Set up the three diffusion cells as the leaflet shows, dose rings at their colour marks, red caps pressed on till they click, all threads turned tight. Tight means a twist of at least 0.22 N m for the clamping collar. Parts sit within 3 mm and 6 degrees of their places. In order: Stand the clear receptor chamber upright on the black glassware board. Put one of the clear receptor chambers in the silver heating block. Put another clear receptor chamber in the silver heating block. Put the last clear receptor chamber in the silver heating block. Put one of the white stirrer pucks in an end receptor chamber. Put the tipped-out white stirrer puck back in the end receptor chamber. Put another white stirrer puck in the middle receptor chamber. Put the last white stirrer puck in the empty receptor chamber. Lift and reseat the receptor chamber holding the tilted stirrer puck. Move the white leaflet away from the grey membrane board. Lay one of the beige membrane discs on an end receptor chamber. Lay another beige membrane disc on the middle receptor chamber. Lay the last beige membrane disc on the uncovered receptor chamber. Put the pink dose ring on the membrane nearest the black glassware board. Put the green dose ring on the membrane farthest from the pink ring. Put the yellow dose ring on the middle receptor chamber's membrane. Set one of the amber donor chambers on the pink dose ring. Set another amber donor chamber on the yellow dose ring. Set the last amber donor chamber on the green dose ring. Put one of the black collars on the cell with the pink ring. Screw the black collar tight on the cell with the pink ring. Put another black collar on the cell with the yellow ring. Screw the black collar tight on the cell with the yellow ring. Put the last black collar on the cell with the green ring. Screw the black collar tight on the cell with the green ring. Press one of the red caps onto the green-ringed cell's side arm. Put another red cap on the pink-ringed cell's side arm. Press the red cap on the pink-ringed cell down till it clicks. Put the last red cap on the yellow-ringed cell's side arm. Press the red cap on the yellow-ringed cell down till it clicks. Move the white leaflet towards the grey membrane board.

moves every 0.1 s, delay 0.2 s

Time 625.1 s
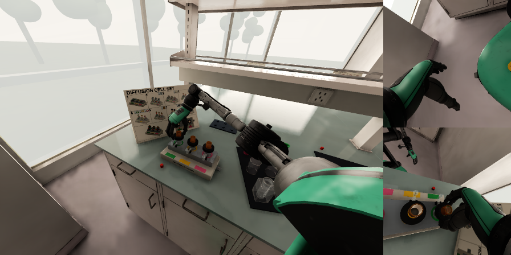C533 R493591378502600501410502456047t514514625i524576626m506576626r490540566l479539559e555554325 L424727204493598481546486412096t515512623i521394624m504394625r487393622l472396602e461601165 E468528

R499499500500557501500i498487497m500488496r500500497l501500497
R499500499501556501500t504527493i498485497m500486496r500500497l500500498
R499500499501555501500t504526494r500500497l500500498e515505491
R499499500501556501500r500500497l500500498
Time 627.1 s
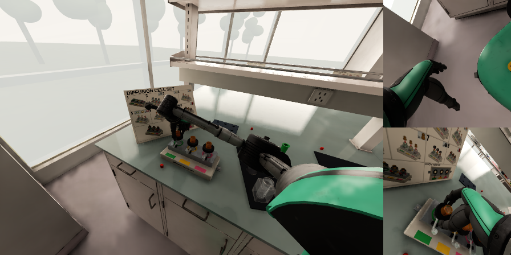C533 R493592379501600500535500594048t515513625i524577626m506576625r491542556l478542551e558564322 L424728205493598481546486412096t515512623i521394624m504394625r487393622l472396602e461602165 E468528

R500500498499442500500i500504500m500503500
R500499499499441501500m500503500r499499502l500499501
R500499500500442501500t501500500i500501500
R500499500500444502500t501501500r500499505l501498505
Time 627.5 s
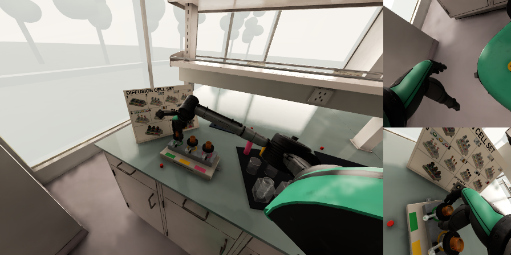C533 R492592378502600500456501590055t514511625i523581626m506580625r491542556l478542551e575561319 L424727205493598481546486412096t515512623i521394624m504394625r487393622l472396602e461602165 E468528

R500500500499444501500l501499504
R500499500499444501500t500501500l501498503
R500499500500444501500t500501500r500500502l500499503
R500500500500443501500
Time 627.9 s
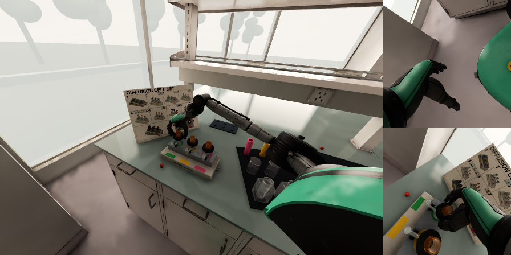C533 R493592378502600500405502530055t515511625i523582626m506581625r491541561l479540555e578559319 L424728204493598481546486412096t515512623i521394624m504394625r487393622l472396602e461602165 E468528

R500500499500443501500r500500502
R500500499499446500500r500500502l500500502
R500499499500453499500
R500498499500471499500r499500502
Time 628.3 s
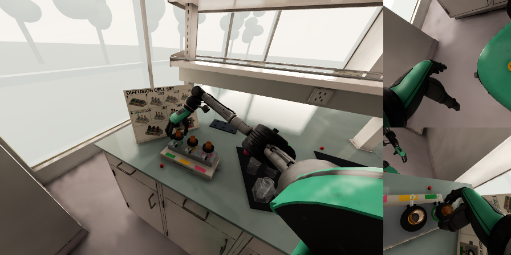C533 R493592378500600500417500445054t515512625i523582626m506581625r491540564l478538558e554555325 L424727204493598481546486412096t515512623i521394624m504394625r487393622l472396602e461602165 E468528

hold
R502500500500498499500r500500501
hold
R500500500500500499500
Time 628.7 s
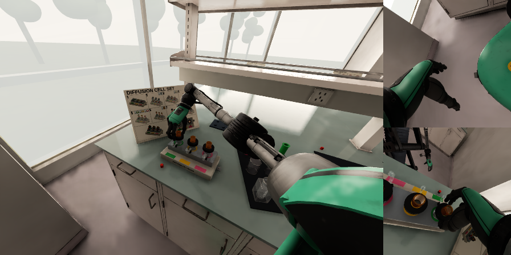C533 R493591378500600500434500425054t515512625i523582626m506581625r490540566l478538559e544550326 L424728204493598481546486412096t515512623i521394624m504394625r487393622l472396602e461602165 E468528

R499500500t500503500i500497500m500497500
R499500500500501499500t500505500i500495500m500495500
R500501500500506500500i500495500m500495500
R500501501500524500500t500500499i500495500m500495500e534514498
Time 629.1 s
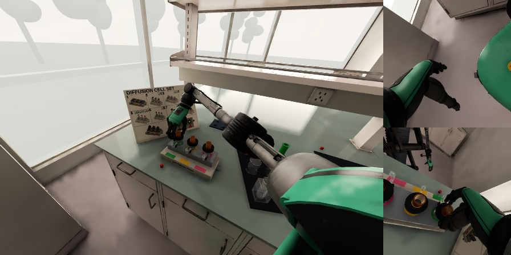C533 R493592378501600500433501425049t515514625i523579626m506578625r490540566l478538559e544549326 L424728204493598481546486412096t515512623i521394624m504394625r487393622l472396602e461602165 E468528

R500501500500541500500t500507499i500497499m500497499
R501500500500552500500t502519497i499493498m500494498r500500497l501501498
R501499500500556501500t503528494i499488498m500490497
R500499500501557501500t503528494i499487498r500500497l501501497
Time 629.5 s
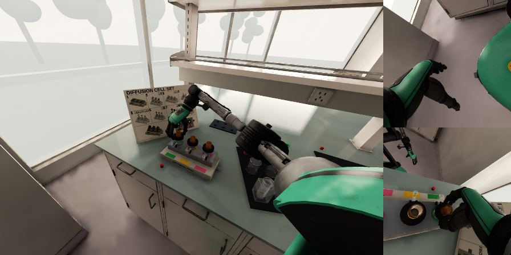C533 R493592378502600500410502457046t514515624i524576625m506576625r490540566l478539559e555554325 L424728204493598481546486412096t515512623i521394624m504394625r487393622l472396602e461602165 E468528

R499499499501557501500t503528494i498485498m499487497r500500497
R498500499501556501500t503527494i498484497r500500497l500500498
R498500500500555501500t504526494i498485497r500500497l500500498e514505492
R499500500500556501500t504524495i499487498m500489497r500500497l500500498
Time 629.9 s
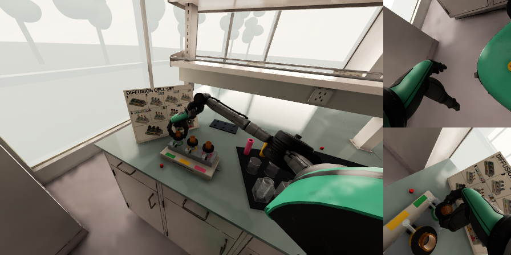C533 R493592378502600500411502545044t514517624i524576626m506575625r490540561l479540556e578559318 L424728205493598481546486412096t515512623i521394624m504394625r487393622l472396602e461602165 E468528

R499500501501557501500t504522496i499488498m500491498l500501498
R499500501501558500500t503521496i499489498r500501498l500501498
R500500501501559500500t503520496m500492498l500501498
R500500502500559499500t503519496i498490498r499501498l500501498e455505511
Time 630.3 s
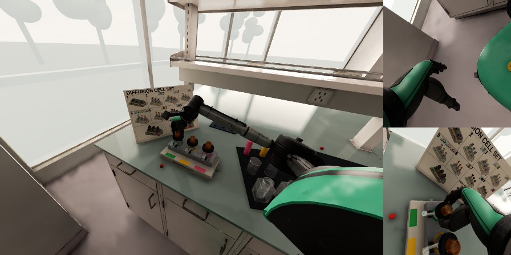C533 R493592379500600500470500595044t515516624i524576626m506575625r490541558l479541553e575562319 L424728205493598481546486412096t515512623i521394624m504394625r487393622l472396602e461602165 E468528

R500500502500559499500t503519497
R500499501500545498500r500501499
R500499500500522498500t503523495i499489498m500491497r500502499
R500500500500506499500t503525495i499488498
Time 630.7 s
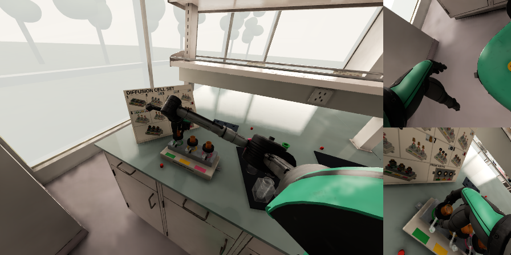C533 R493592379500600500545500590045t515516624i523576625m506575625r490542556l478541551e557564322 L424728205493598481546486412096t515512623i521394624m504394625r487393622l472396602e462602165 E468528

hold
Rt503524495
Rt502511498i500495499m500496499
R500500501500498499500t500499500i500501500m500500501
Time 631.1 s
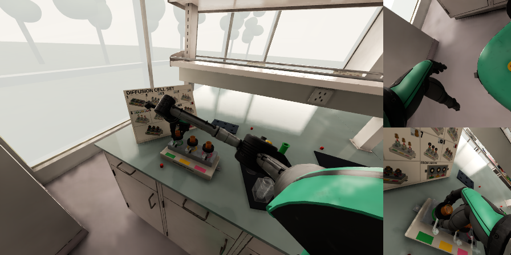C533 R493592379500600500549500587044t514516624i523576625m506575625r490543556l478542551e555565322 L424727205493598481546486412096t515512623i521394624m504394625r487393622l472396602e461602165 E468528

R500500501500484499500m500501500
R500500500500462500500t500499500i500502500m500502500
R500500499500447500500t500499500i500502500m500502500e549493493
R501500499500442500500t500497500i500503500m500503500
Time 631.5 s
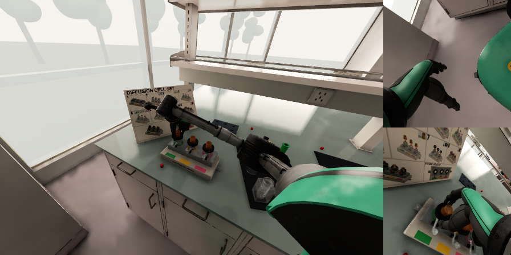C533 R493592379501600500526500596049t515513624i523578625m506577625r490543556l478542551e562564321 L424728204493598481546486412096t515512623i521394624m504394625r487393622l472396602e462602165 E468528

R500500499499442501500
R500500499499441501500i500502500
R500499499500442501500t500501500m500502500r500499502l500499501
R500499500500444501500r500498506l501498505
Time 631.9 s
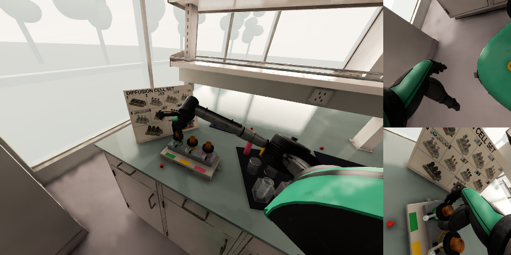C533 R492592379502600500447501585054t515511624i523580625m506579625r490543556l478542551e578561318 L424728205493598481546486412096t515512623i521394624m504394625r487393622l472396602e461602165 E468528

R500499500499445501500r500499504l500499504
R500498500499444501500r500497504l500499503
R500499500499443501500r500498504l500500502
R500499500499443501500
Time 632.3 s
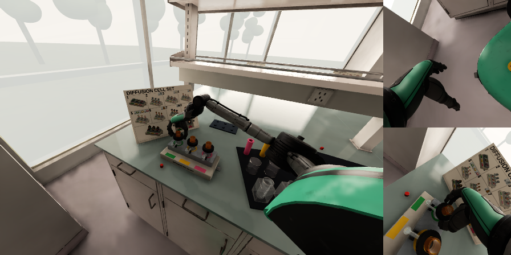C533 R493592378502600500402502521054t515512624i523581625m506581625r490541561l478540555e575560320 L424728205493598481546486412096t515512623i521394624m504394625r487393622l472396602e461602165 E468528

R500500500499443501500l501500502
R500500499500446500500r500500502
R500499499500452499500l500500502
R500498499500471499500r500501501l500500502
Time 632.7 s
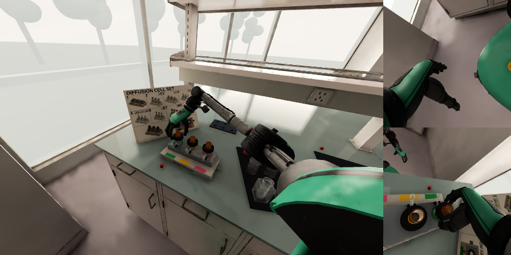C533 R493592378500600500412500453054t515512624i523581625m506581625r490539564l479539557e560557324 L424728204493598481546486412096t515512623i521394624m504394625r487393622l472396602e461602165 E468528

Rr500501501
hold
R501500500500500499500
hold
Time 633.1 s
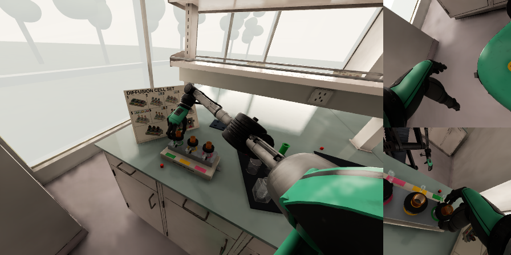C533 R493592378500600500433500425054t515512624i523581625m506581625r490540566l478539559e544550326 L424728205493598481546486412096t515512623i521394624m504394625r487393622l472396602e462602165 E468528

hold
R501500499500501500500t500504500i500497500m500497500
R502500498500505501500t500505500i500495500m500495500
R501500498500521501500t500505500i500495500m500495500
